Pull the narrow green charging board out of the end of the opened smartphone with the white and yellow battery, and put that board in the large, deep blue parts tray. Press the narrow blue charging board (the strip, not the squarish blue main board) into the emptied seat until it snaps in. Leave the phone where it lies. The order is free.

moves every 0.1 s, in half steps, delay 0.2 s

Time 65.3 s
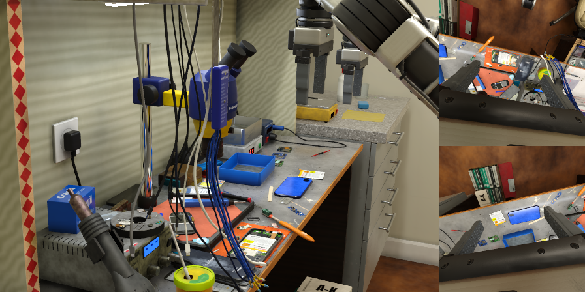C516 R588572630500600500460500408110e658535628 L546552530500600500460500408110e553509459

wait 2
R498500499499502502500
R499500497496506503500
R498502495495510504500
R496502491492514507500
R495500488489520508500e513498498
R494500485486524508500e515496497
R494500483483528511500e517500498
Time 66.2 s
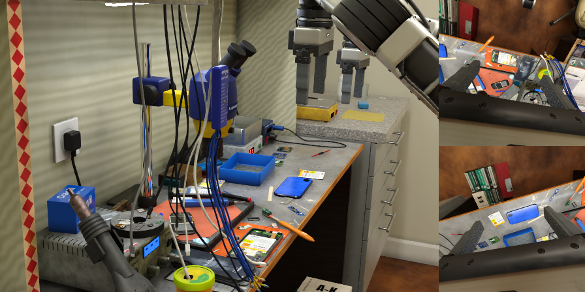C516 R588572629497600496454495412110e659536629 L546552530500600500460500408110e553509459

R490500481480532512500e519504499
R489496478477536513500e522504498
R487494474473538512500e524504497
R485492473468542512500e523510499
R483488472462546511500e523512499
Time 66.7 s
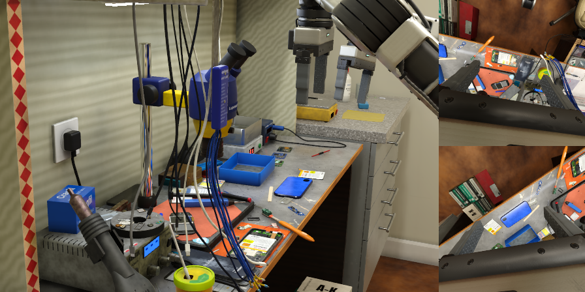C516 R585572625484597483433476430110e664536628 L546552530500600500460500408110e553509459

R480482471457550511500e526514498
R475478470451554510500e526516498
R475474470443554508500e526520498
R474466472438554505500e526522498
R472460473433556502500e523524499
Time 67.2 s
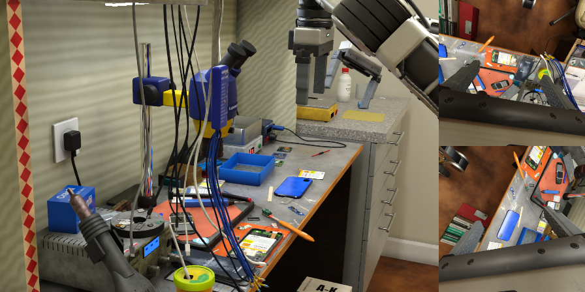C516 R580568617462584461415451479110e671539628 L546552530500600500460500408110e553509459

R470454476425556500500e523528499
R469450481418552496500e521532500
R470446488411548492500e516532500
R471442495404546488500e513536501
R470440501397542484500e511538501
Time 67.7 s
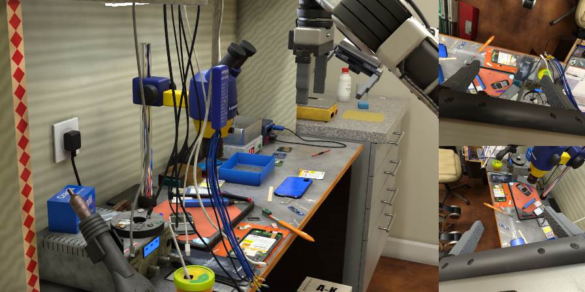C516 R573557610436550442424463553110e677546627 L546552530500600500460500408110e553509459

R471440507391534483500e504534502
R471444516387528481500
R470448522383522477500e499542502
R470456525379516475500e493540505
R467466527378508474500e487538507
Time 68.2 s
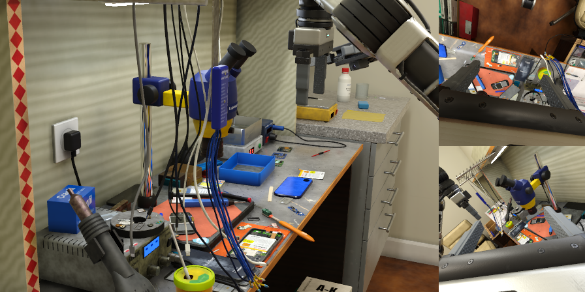C516 R566543611419508442447533578110e679555628 L546552530500600500460500408110e553510459

R464478528374502472500e481536506
R459486528371496470500e474532506
R456504526371490468500e474530506
R451516519374486467500e467526507
R447532510373484465500e465524506
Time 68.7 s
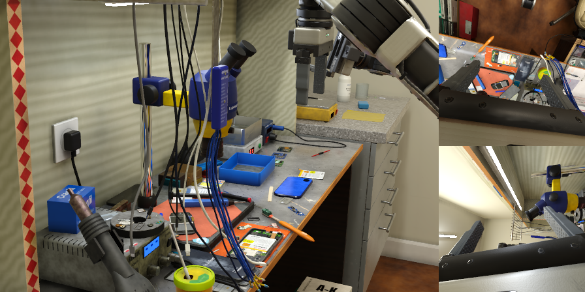C516 R556534618411471466474596487110e675565629 L546552530500600500460500408110e553509459

R445544500375482461500
R444558490377482458500
R445570476380482457500
R446580461383484451500
R453588449388486447500e457504504
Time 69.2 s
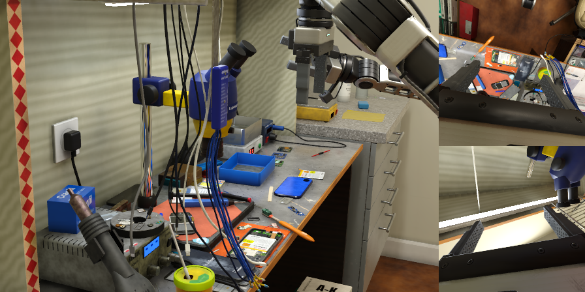C516 R541543620404476486508527404110e665570630 L546552530500600500460500408110e553509459

R463590439394488444500e457492504
R471594432399492442500e460492503
R482594424408496440500e462492502
R497592418416498438500e463490500
R509586418424500435500e463484500
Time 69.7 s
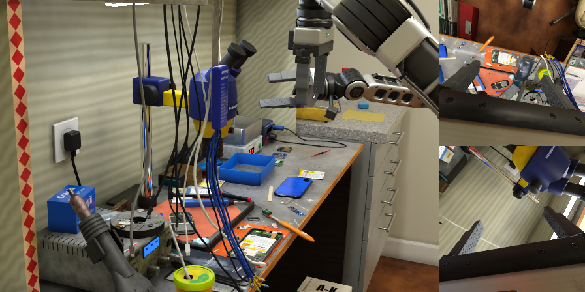C516 R530566606402511482505428431110e653571631 L546552530500600500460500408110e553509459

R518582421431504435500e466486500
R526576423438508434500e464484499
R535570428447510434500e467482498
R542562436455510436500e470480497
R545554443460512439500e472480496
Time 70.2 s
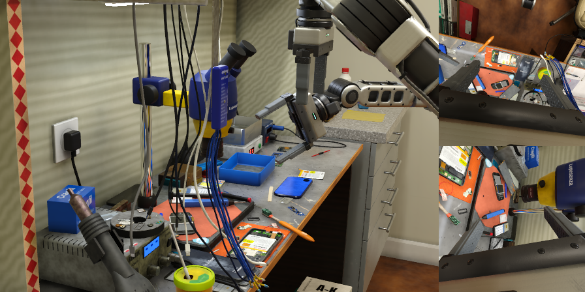C516 R532590584420547464452413492110e644568631 L545552530500600500460500408110e553510459

R548548451468512441500e479486497
R549540456475512445500e477482496
R548534463480512450500e483484498
R545528468484512455500e481484497
R541524475485512460500e486486497
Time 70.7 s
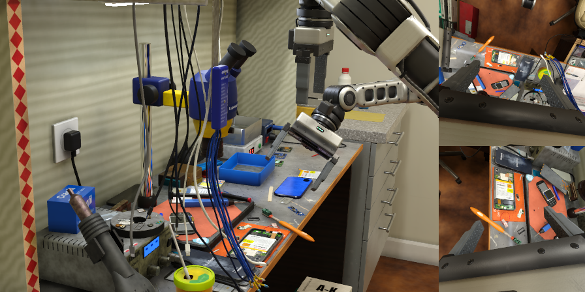C516 R545604569448570451415454524110e637563630 L545552530500600500460500408110e553509459

R538518480490510465500e488486498
R532512483493508471500
R527512488495506477500
R518508492496504482500
R512504495498504487500
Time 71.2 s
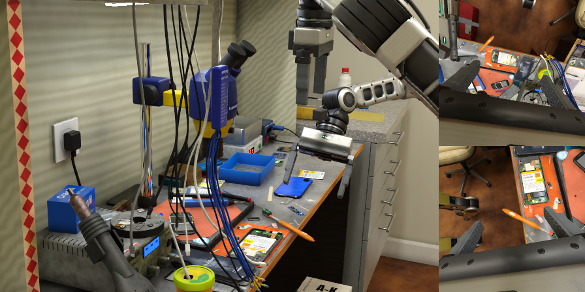C516 R556609563470579447408490537110e633559629 L546552530500600500460500408110e553510459

R506502497
hold
R500500500500500500500
hold
R500500500
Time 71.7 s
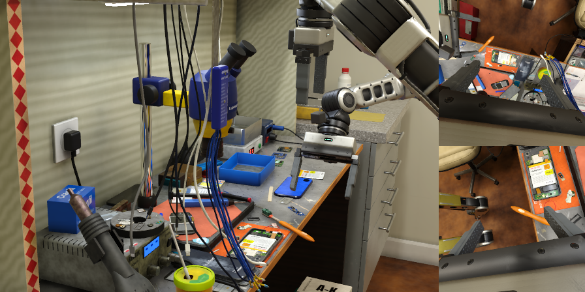C516 R559611561476581446408500540110e633559629 L546552530500600500460500408110e553510459

R496502500500500500460 L499504502500496500460
R485506499500500500460e484494496 L495520502499486497460
R466510495500500500460 L488544505498472492465
R440518492500500500460 L479574509498452487500
R419526490500500500460 L474596513497436485500
R407530490500500500476 L469610515499426481500e473540508
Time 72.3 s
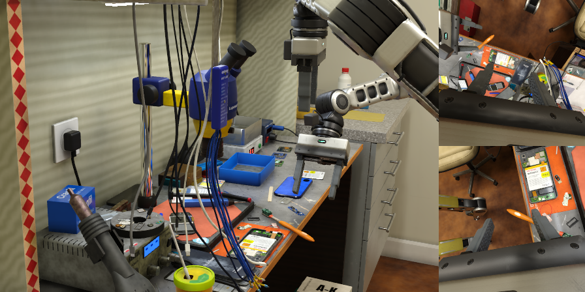C516 R554612561476581446408500540053e629558628 L544558530504600499474500403064e551511459

R408534488 L468616517502420480500e471544502
R425546491 L466618516506418481500e471548495
R448552494 L465616517510420482500
R474546497 L462612520510420485500
R491532500 L456608522512422486500
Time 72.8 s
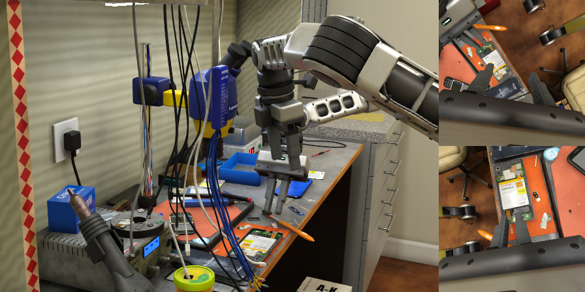C516 R532622558477581446408501540014e610565618 L535589535519598509544500410064e544522461

R499518502 L452604521513428489500
L454596521512440491500e485546503
R500500500 L467588514509458496500
L481578510507476499500
L493560505
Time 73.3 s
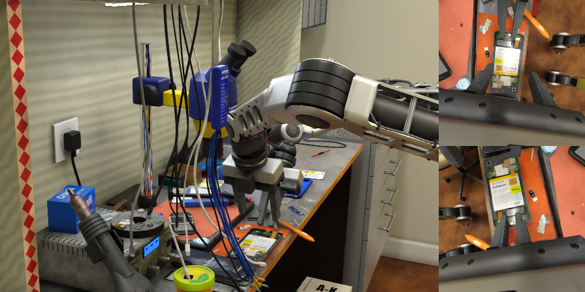C516 R530628558477581446408500540014e607569615 L525614540518594530587499450064e538537460

L496540503502498501500
L500518500
L500506500
hold
hold
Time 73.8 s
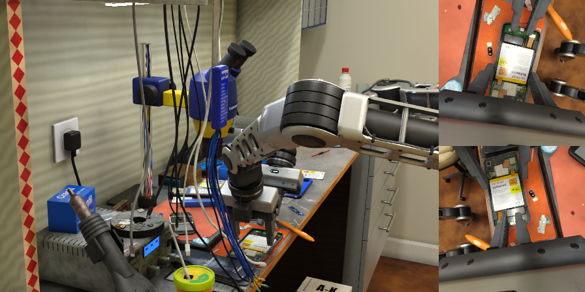C516 R530628558476581446408500540014e607569615 L522629541515593535592500460064e536544462

R504506497 L503506499
R505512496 L504514497
R504514497500502500500 L504518497
R501514498 L501518498
R500512500 L501516498
R498512499 L501518498
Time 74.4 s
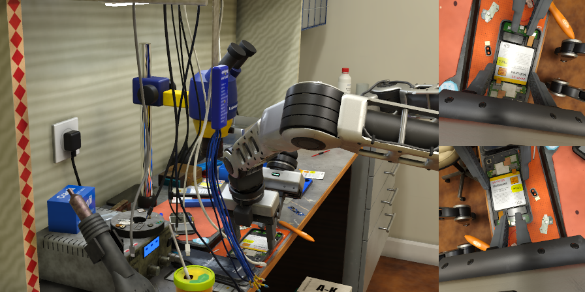C516 R530630557476581446408500540014e608570616 L523631540515593535592500460064e536545462

R498510499 L501520498
hold
hold
R498510499501500498486
hold
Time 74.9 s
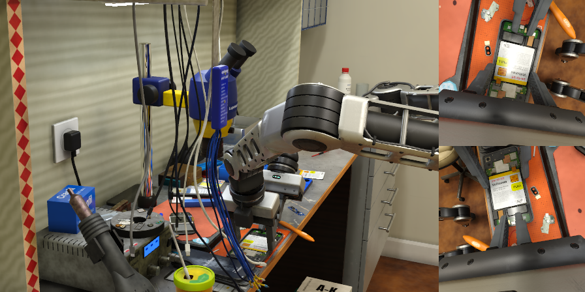C516 R531631557476581446409500541014e608571615 L523631540514592535592501460064e536546462

hold
hold
hold
hold
R500508500
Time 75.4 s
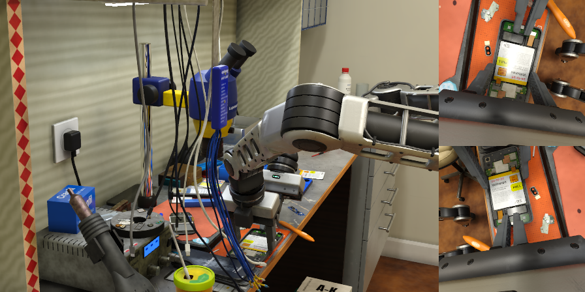C516 R530631557476581446409500541007e608570615 L523631540514592535592501460064e536546461

R500504500
R500500500
R500496500
R500494500
R500490500
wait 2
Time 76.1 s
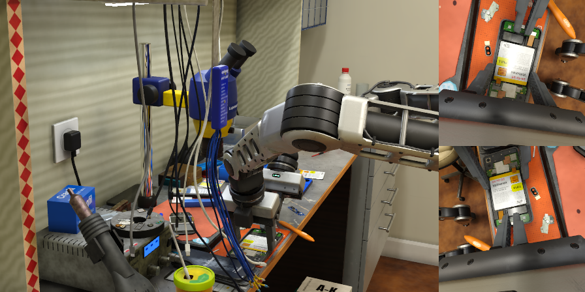C516 R531630557476581447409500541007e608570615 L523631541514592535592501460064e536546461

hold
hold
hold
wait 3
R497504501513500493500e481474489 L502506496
R496506500527500488500 L503490495
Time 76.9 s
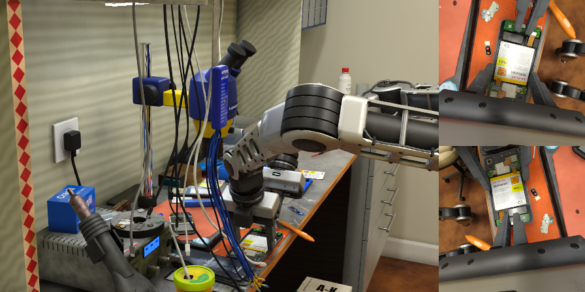C516 R531630557476581446409500541007e608570616 L523631541514592535592501460064e536546461

R496504498535500485500 L505474482
R500502500533500486500 L509460475
R501502503521500491500 L531456473
R502500505 L555454478498502499500e510462462
R505496512 L575446480e514454462
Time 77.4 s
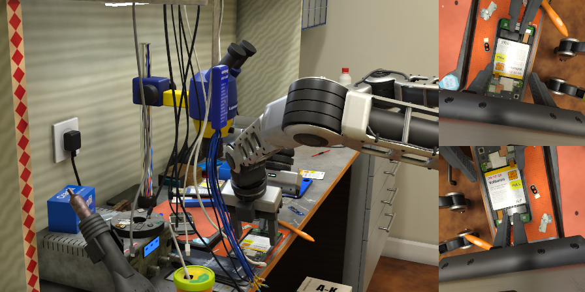C516 R530630557484593466409500541007e600561610 L524626537515593535592501460064e536542458

R506492517499500502500 L578444479e519446465
R510478524495500504500 L562454482e518454476
R513462535492494507500 L543470489
R512454552497476514500 L521486495
R511454568505456523500
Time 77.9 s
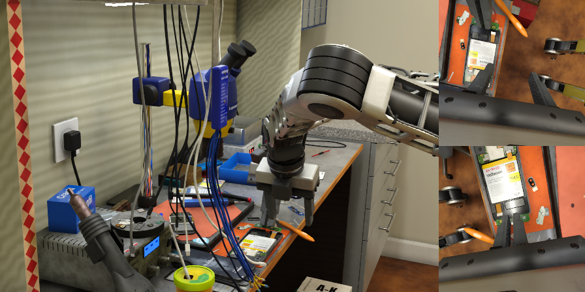C516 R531629560485594468409499541007e602559611 L540614532515593534591500459064e540530449

R503466573518440530500
R497482567527432531500
R493494562529430530500
R491498561533428527500
R491498561534428526500e511494506
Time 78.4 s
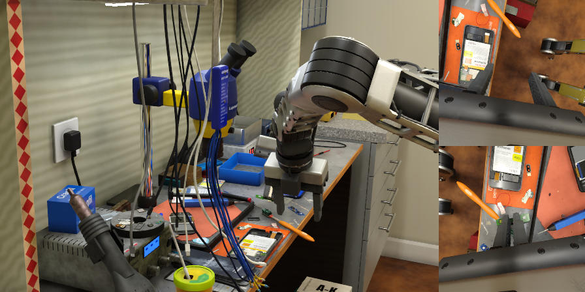C516 R533619576479592467402480506007e612558620 L544611531515593534591500459064e541528448

R490498559535426524500e509490505
R492498560536426522500
R492498560535426519500
R492498560536426518500
R491498561537426516500
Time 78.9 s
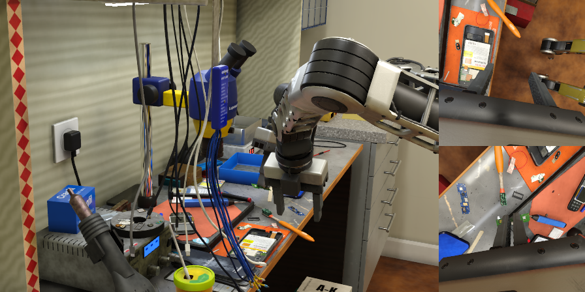C516 R531617594474595481434468432007e615557621 L544611531515593534591500459064e541528448

R492496560539428512500e505496503
R492496560540428511500e504490502
R490496559540426511500e505492503
R491498561539426508500
R491498561541426504500
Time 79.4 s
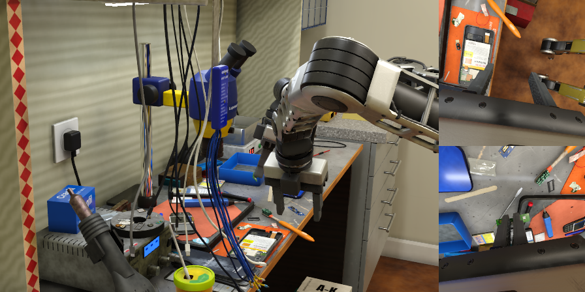C516 R529617608470595493490490401007e617556623 L544611531515593534591500459064e541528448

R490496559542426503500
R490496559543428501500
R492498560544428499500
R492498560545428497500e500492500
R492498560545430493500
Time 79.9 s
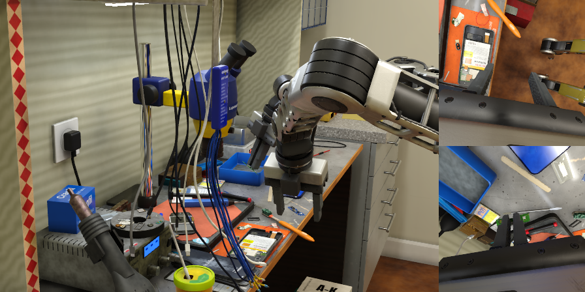C516 R526616624465593506554526420007e617557623 L544611531515593534591500459064e541528448

R490494559546430491500
R490498559546430491500
R492498560547430489500
R492496560547432485500
R492496560548432483500
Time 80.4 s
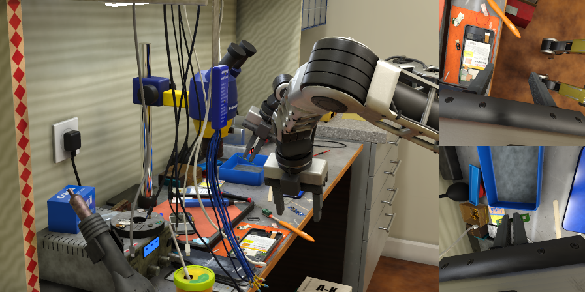C516 R524615642460589521590542492007e617556623 L544611531515593534591500459064e541528448

R490498560548434483500
R492500560547436480500
R492502552545442481500e488502493
R495508538533458486500
R496516523521476491500
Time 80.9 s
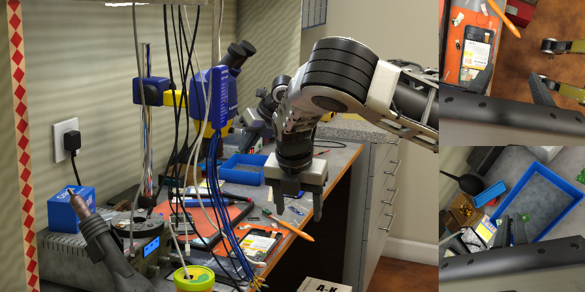C516 R522614657457584532581521554007e615558621 L544611531515593534591500459064e541528448

R500514509509490496500
R501506503503496499500
hold
hold
hold
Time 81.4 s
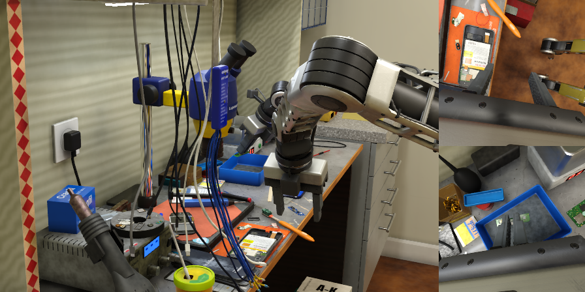C516 R521617664455581538564499577007e613559620 L544611531515593534591500459064e541528448

hold
R501498498
hold
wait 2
R500512500
R500526500
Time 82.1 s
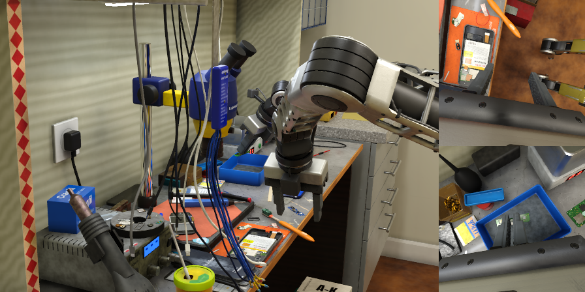C516 R521617664455581538564500577007e613559621 L544611531515593534591500459064e541528448

R500542500
R500552500
R500552500
R500544500
R498528499
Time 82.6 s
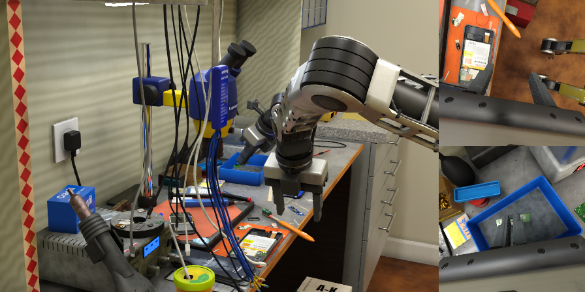C516 R521626664455581538564500577007e612563620 L544611531515593534591500459064e541528448

R498516499
R502508501
hold
hold
R500502500499500497510
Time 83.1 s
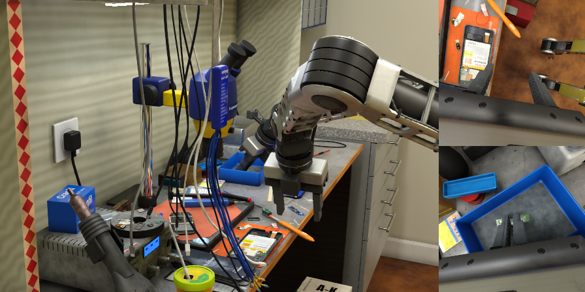C516 R521631664454580538564500577007e611567618 L544611531515593534591500459064e541528448

R500500500499500497507
R500500500500500500500
hold
hold
R500498500
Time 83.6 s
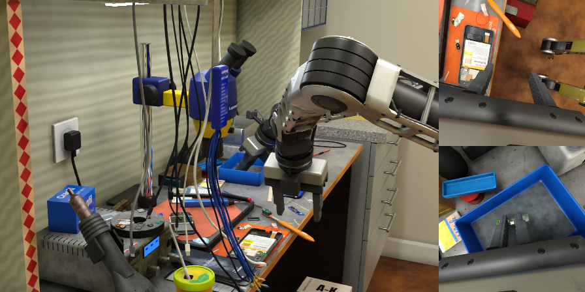C516 R521632664455581538564500577014e610567618 L544611531515593534591500459064e541528448

hold
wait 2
R500484500
R500466500
R500442500
R503428495498504499500e509456512
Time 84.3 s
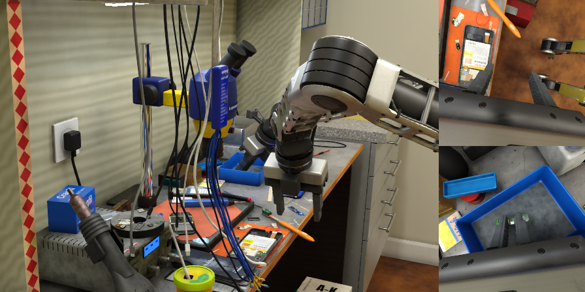C516 R521630664455581538564500577014e611567618 L544611531515593534591500459064e541528448

R512432475488520498500e513452509
R524450449477540496500e509456505
R532476429471556495500e504466500
R537498420469566494500e491478495
R537508416472570493500e487484491
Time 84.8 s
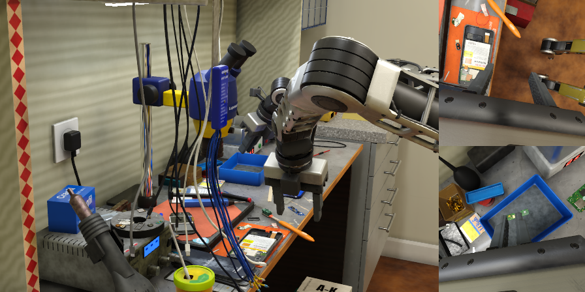C516 R523615660459583537571503570014e614556621 L544611531515593534591500459064e541528448

R538510414475572491500
R538510414480574491500
R538512414484576491500
R537512413488576489500
R537510413493576487500e469498474
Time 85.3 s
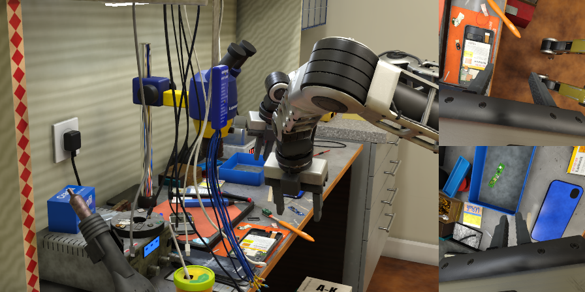C516 R534615636489594532599510507014e611552619 L544611531515593534591500459064e541528448

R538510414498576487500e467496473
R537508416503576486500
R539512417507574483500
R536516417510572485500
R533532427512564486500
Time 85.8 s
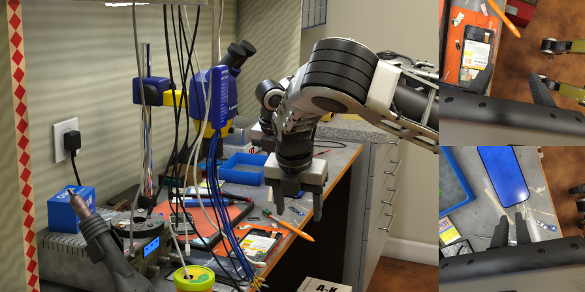C516 R544617614519595525581499441014e603552612 L544611531515593534591500459064e541528448

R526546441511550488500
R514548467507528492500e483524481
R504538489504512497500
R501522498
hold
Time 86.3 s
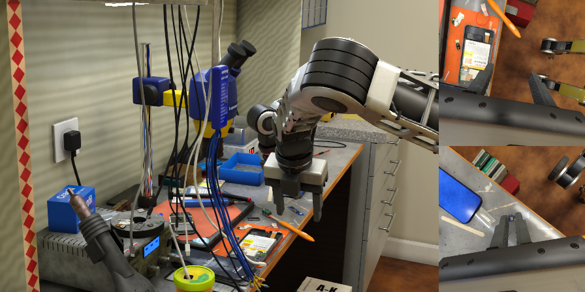C516 R551625597540589519544499410014e596558605 L544611531515593534591500459064e541528448

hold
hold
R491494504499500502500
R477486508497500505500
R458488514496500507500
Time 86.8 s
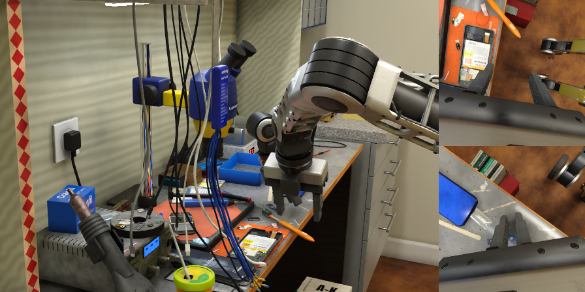C516 R551629596541589519541500409014e595560605 L544611531515593534591500459064e541528448

R446498516495500509500
R452510512497500510500
R467514509498500508500
R485510506
hold
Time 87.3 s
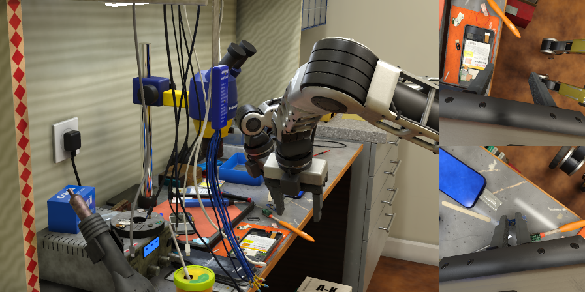C516 R540628600535592516541500409014e591561599 L544611531515593534591500459064e541528448

hold
R500500500
R500502500
R501508498
R503516499500502500500
R503518499
